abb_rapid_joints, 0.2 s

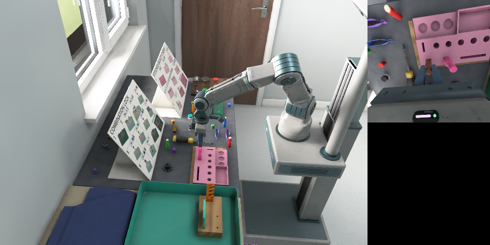R joints -59 39 -55 110 41 52 166, 511 144 87, 1 0 -100, 5 100 0, 16. Torso joints 470. Base. Camera 492 1189 1005, 7 -79 -61, -100 -9 0
MoveAbsJ [-58.8,39.2,-54.8,110.3,40.9,51.9,166.0], vmax, fine, tool0;
g_MoveTo 15.8;
Set_torso [470.2];
Set_base [0.0,0.0,0.0];

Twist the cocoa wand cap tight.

MoveAbsJ [-58.8,39.1,-54.7,110.3,40.9,51.9,165.9], vmax, fine, tool0;
g_MoveTo 30.4;
